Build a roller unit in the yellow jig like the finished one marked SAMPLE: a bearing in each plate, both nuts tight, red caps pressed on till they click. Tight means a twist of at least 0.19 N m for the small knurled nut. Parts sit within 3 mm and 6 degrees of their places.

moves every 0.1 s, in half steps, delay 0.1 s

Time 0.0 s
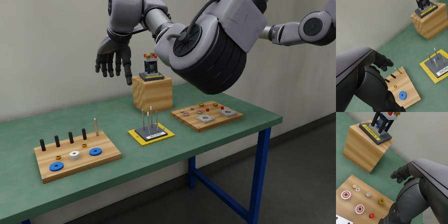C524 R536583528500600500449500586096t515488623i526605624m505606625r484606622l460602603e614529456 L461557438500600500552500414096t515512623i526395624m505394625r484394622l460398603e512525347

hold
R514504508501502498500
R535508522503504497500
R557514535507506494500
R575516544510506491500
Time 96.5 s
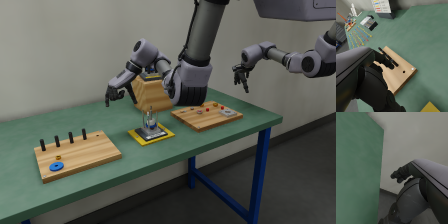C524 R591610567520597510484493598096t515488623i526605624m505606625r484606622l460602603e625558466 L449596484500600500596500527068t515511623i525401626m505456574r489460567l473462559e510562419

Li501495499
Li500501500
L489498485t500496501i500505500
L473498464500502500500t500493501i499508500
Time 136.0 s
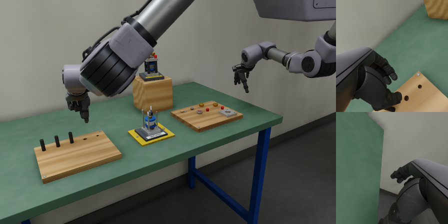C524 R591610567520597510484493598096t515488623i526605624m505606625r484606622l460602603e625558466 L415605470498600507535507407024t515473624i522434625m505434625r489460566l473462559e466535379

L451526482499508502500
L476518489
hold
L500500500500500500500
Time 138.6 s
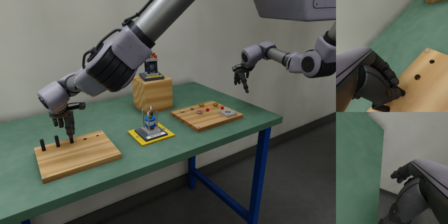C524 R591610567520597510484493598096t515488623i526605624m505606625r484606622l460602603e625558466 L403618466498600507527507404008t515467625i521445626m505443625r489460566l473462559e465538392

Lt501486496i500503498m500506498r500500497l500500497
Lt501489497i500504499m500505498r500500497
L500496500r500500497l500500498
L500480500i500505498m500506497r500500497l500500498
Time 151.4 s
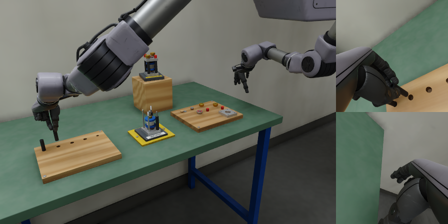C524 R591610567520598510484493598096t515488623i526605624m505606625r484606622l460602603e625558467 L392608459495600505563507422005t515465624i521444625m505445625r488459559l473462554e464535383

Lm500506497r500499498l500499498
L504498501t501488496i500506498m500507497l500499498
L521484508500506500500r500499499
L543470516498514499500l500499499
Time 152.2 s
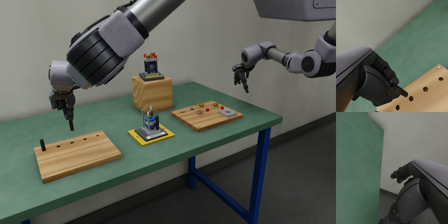C524 R591610567520598510484493598096t515488623i526605624m505606625r484606622l460602603e625558467 L408600466496600506546507412005t515464624i521444625m505446625r488458556l472460551e462530376

L598470539499536497500
L600470540499538497500
L600472540499538497500
L602474541501538498500
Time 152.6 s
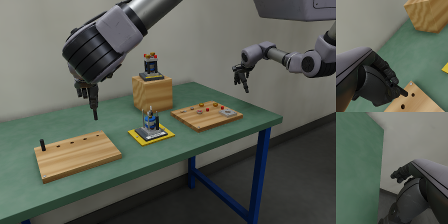C524 R591610567520597510484493598096t515488623i526605624m505606625r484606622l460602603e625558467 L429593474498600505521505402004t515464624i521444625m505446625r488458556l472460551e462528373

L604476542501538498500
L602478541499538497500
L600478542498536499500
L598482539500534500500
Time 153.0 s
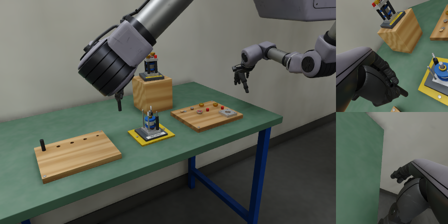C524 R591610567520597510484493598096t515488623i526605624m505606625r484606622l460602603e625558466 L451588483500600505494505400004t515464624i521444625m505446625r488458556l472460551e467535376

L587492535501526498500
L570502529499518497500
L542504518498510499500
L517502506
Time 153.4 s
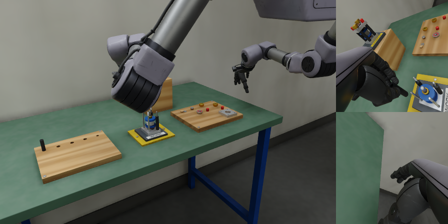C524 R591610568520597510484493598096t515488623i526605624m505606625r484606622l460602603e625558466 L469587490501600505477505403004t515464624i521444625m505446625r488458556l472460551e479549386

L502500501
hold
L502500501
hold
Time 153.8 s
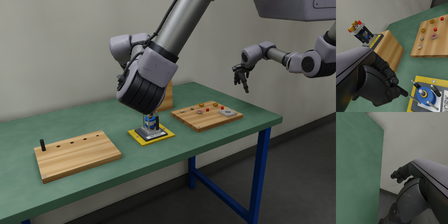C524 R591610567520597510484493598096t515488623i526605624m505606625r484606622l460602603e625558466 L470587490501600504476504403004t515464624i521444625m505446625r488458556l472460551e481551387

L500500500
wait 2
L500504500502500501500
L498508499
L498510499503500499500
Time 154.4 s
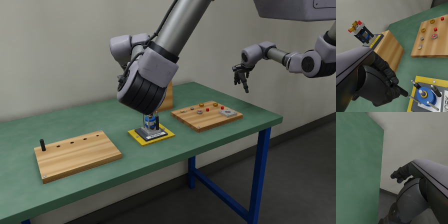C524 R591610568520597510484493598096t515488623i526605624m505606625r484606622l460602603e625558466 L470588490501600505476505403004t515464624i521444625m505446625r488458556l472460551e482551387

L500510500
L500512500
L500512500
L500510500
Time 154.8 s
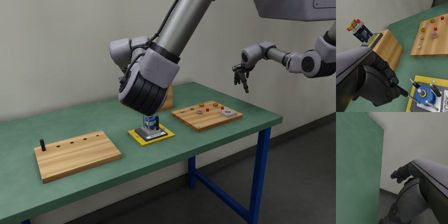C524 R591610567520597510484493598096t515488623i526605624m505606625r484606622l460602603e625558466 L470590490501600506476506403004t515464624i521444625m505446625r488458556l472460551e482552387

L500510500
L500510500
L500510500
L500510500
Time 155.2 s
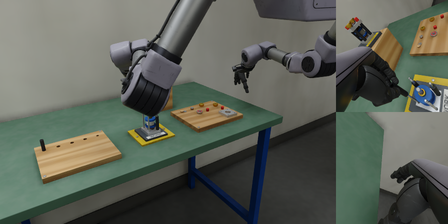C524 R591610567520597510484493598096t515488623i526605624m505606625r484606622l460602603e625558466 L470592490501600506476506403004t515464624i521444625m505446625r488458556l472460551e484553387

L500510500
hold
hold
hold
L501522498
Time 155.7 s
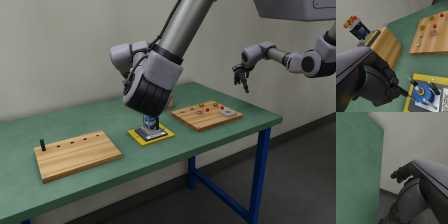C524 R591610567520597510484493598096t515488623i526605624m505606625r484606622l460602603e625558466 L470594490501600506476506403004t515464624i521444625m505446625r488458556l472460551e485553387

L501546498497500501500
L503558499
L500560500500500500500
L498556499
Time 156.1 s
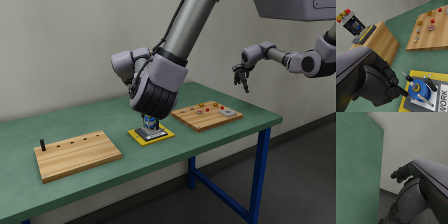C524 R591610567520597510484493598096t515488623i526605624m505606625r484606622l460602603e625558466 L470602490501600505476505403004t515464624i521444625m505446625r488458556l472460551e489556389

L500544500
L499524502
L500510500
hold
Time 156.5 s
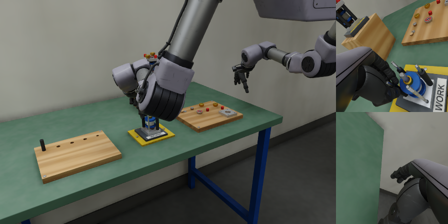C524 R591610567520597510484493598096t515488623i526605624m505606625r484606622l460602603e625558466 L470611490501600505476505403004t515464624i521444625m505446625r488458556l472460551e493558391

hold
Lt500490497i500506498m500506497
Lt500497499i500502499m500502499
Lt500501500i500499500m500499500
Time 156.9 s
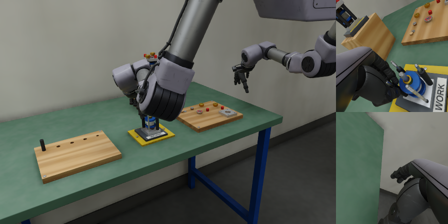C524 R591610567520597510484493598096t515488623i526605624m505606625r484606622l460602603e625558466 L470612490501600505476505403005t515465624i521444625m505446625r488458556l472460551e493558390

hold
Li500499500m500499500
Lt500501500i500499500m500499500
Lt500503500i500497500m500497500
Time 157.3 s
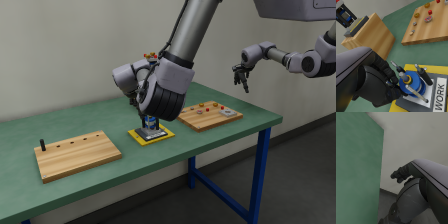C524 R591610567520597510484493598096t515488623i526605624m505606625r484606622l460602603e625558466 L470612490501600505476505403008t515466624i521442625m505444625r488458556l472460551e493558390

Lt500507500i501493500m500491500r500501503l500501502
Li501493500m500490500r500501505l500501504
Lm500493500r500501505l500501504
Lt500501500m500498500r500501506l500501505
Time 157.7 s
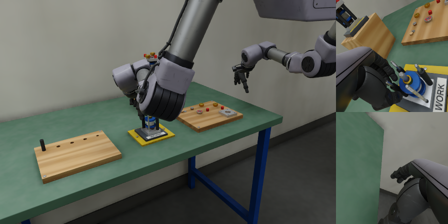C524 R591610567520597510484493598096t515488623i526605624m505606625r484606622l460602603e625558466 L470612490501600505476505403023t515472624i522435625m505435625r488459560l473461554e493558390

Lr500501505l500501504
Ll500501504
hold
Lr500500501
hold
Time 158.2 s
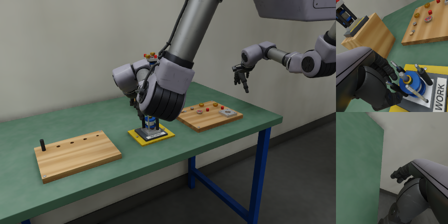C524 R591610567520597510484493598096t515488623i526605624m505606625r484606622l460602603e625558466 L470612490501600505476505403024t515473624i522434625m505434625r489460566l473462560e493558390

hold
L500474500
L496448499
L483438494500496500500
L464444487500488500500
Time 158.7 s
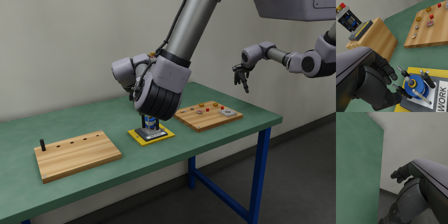C524 R591610567520598510484493598096t515488623i526605624m505606625r484606622l460602603e625558467 L469604490501600505477505403024t515473624i522434625m505434625r489460566l473462560e490556389

L439464475500470500500
L418484467500452500500
L410498462500442500500
L408504461502440501500
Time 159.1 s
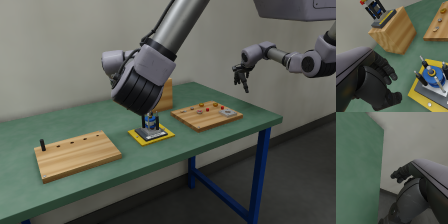C524 R591610567520598510484493598096t515488623i526605624m505606625r484606622l460602603e625558467 L455598484500600505503505400024t515473624i522434625m505434625r489460566l473462560e480549381

L407506463502440501500
L403508461502438501500
L405510462501440503500
L406510460501440503500
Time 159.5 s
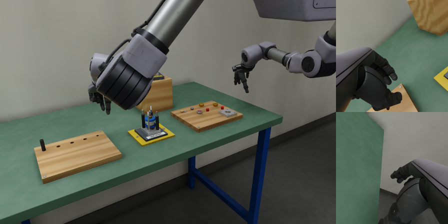C524 R591610567520598510484493598096t515488623i526605624m505606625r484606622l460602603e625558467 L434599476498600505546506411024t515473624i522434625m505434625r489460566l473462560e475543375

L406512460499440502500
L403512461499438502500
L405514462499438502500
L407516463499440502500
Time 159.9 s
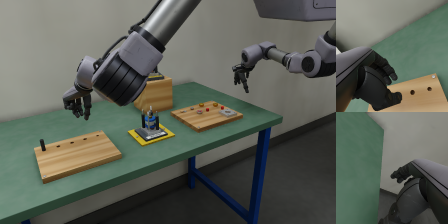C524 R591610567520598510484493598096t515488623i526605624m505606625r484606622l460602603e625558466 L414601467495600504580506440024t515473624i522434625m505434625r489460566l473462560e472541377

L405516462499440502500
L405518462499438502500
L411520464499442502500
L418522467499446502500
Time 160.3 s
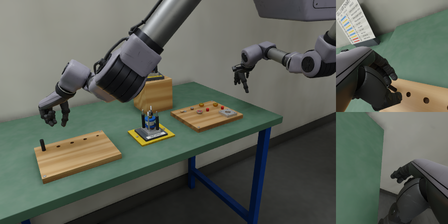C524 R591610567520597510484493598096t515488623i526605624m505606625r484606622l460602603e625558466 L393604459494600502598506481024t515473624i522434625m505434625r489460566l473462560e471543387

L437524474499466504500
L458526482497486501500
L479518488497496501500
hold
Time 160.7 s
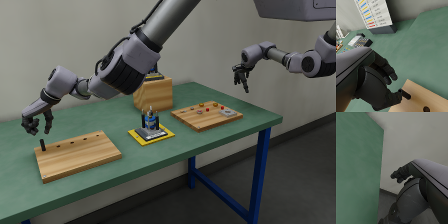C524 R591610567520597510484493598096t515488623i526605624m505606625r484606622l460602603e625558466 L381609454494600500600506502024t515473624i522434625m505434625r489460566l473462560e470544401

hold
L502502501500500500500
L502504501
L502518501
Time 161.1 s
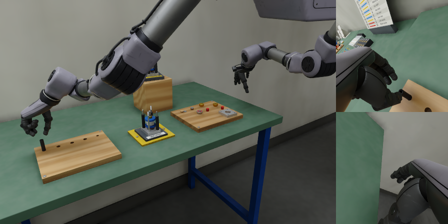C524 R591610567520597510484493598096t515488623i526605624m505606625r484606622l460602603e625558466 L381609453493600500600507502024t515473624i522434625m505434625r489460566l473462560e470544402

L502534501
L502542501
L500536500
L500522500
